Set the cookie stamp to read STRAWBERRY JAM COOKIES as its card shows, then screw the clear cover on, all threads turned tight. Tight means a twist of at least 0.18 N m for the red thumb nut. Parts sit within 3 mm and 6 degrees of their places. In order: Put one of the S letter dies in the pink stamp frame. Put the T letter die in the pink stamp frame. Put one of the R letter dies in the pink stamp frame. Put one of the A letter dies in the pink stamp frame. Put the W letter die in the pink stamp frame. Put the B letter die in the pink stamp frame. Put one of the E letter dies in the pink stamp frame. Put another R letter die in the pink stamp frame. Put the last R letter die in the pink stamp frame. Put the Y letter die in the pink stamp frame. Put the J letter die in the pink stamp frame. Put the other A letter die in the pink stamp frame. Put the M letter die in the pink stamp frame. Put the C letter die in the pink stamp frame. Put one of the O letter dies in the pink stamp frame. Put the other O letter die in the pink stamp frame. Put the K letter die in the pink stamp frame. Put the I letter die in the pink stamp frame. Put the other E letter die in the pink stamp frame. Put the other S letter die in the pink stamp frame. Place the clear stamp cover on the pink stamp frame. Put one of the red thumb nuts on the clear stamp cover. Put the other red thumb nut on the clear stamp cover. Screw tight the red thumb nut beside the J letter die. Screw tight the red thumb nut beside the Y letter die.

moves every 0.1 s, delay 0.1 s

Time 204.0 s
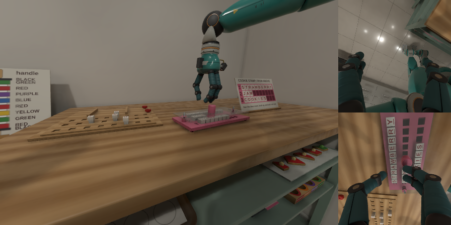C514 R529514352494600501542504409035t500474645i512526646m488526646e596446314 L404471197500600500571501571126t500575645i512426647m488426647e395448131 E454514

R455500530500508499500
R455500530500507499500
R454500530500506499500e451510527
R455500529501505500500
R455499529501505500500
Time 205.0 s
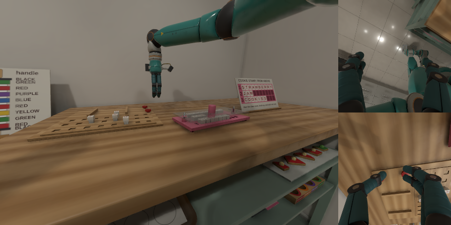C514 R480513385499600500519501402035t500473645i512526646m488526647e541458340 L404471197500600500571501571126t500575645i512426647m488426647e395448131 E454514

R474505518
R480510514
R488517510
R493521505
R498520503
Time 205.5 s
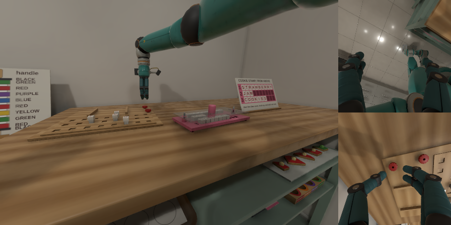C514 R467518394499600501514501401035t500473645i512526646m488526647e517463337 L404471197500600500571501571126t500575645i512426647m488426647e395448131 E454514

R499516501
R500509500
hold
hold
hold
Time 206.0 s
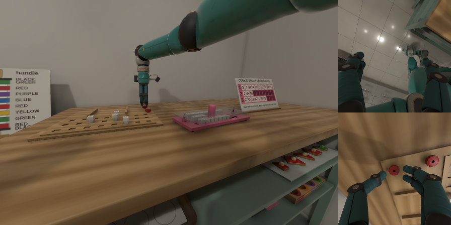C514 R466525395499600501514502401035t500473645i512526646m488526647e516466337 L404471197500600500571501571126t500575645i512426647m488426647e395448131 E454514

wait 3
R500504502t500501500i500499500m500499500 Lt500494500i500506500m500506500
R500508503t500504499i500497499m500496499 Lt500488500i500512500m500512500
R499511501500500499500t500501500i500499500m500499500 Lt500489500i500511500m500512500
R499510500t500504499i500497499m500497499 Lt500491500i500511500m500511500
R500507500t500503501i500496501m500496501 Lt500493500i500511500m500511500
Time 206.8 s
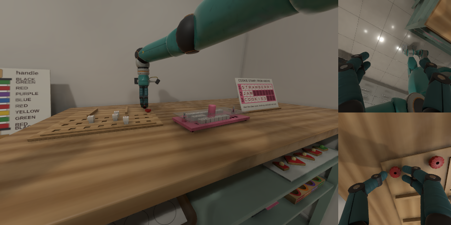C514 R466528395499600501514501401031t500475645i512524646m488524646e514468337 L404471197500600500571501571108t500563646i512438647m488439647e395448131 E454514

R501504501t500503501 Lt500494500i500511500m500511500
Rt500503501i500496501m500496501 Lt500494500i500511500m500511500
Rt500505500i500495500m500494500 Lt500494500i500511500m500511500
Rt500505500i500494500m500494500 Lt500493500i500511500m500511500
Rt500502500i500494500m500494500 Lt500492500i500511500m500511500
